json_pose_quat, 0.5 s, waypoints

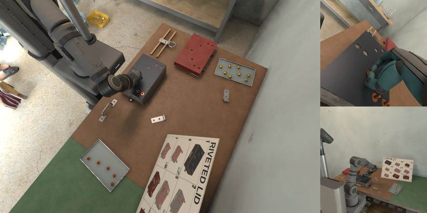R 389 37 78, -2 12 -99, 9 99 12, 0, tips 15 30 90, 16 45 92, 6 37 56. Base. Camera 675 -208 702, -19 29 -94, 85 52 -1
{"arm": {"position": [0.389, 0.037, 0.078], "rotation": [0.015, -0.046, -0.997, -0.062], "gripper": 0.000, "thumb": [0.015, 0.030, 0.090], "index": [0.016, 0.045, 0.092], "middle": [0.006, 0.037, 0.056]}, "base": [0.000, 0.000, 0.000]}

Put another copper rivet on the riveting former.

{"arm": {"position": [0.390, 0.037, 0.073], "gripper": 0.001, "thumb": [0.015, 0.028, 0.090], "index": [0.016, 0.046, 0.092]}}
